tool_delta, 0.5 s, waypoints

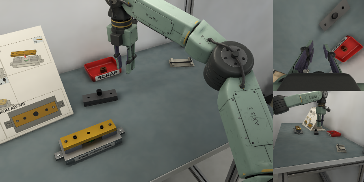R -52 473 713, 1 100 1, -89 0 46, 32. Base. Camera 587, -2 64 77, 100 2 0

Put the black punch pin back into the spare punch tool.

R592558519499501453500 B500500500
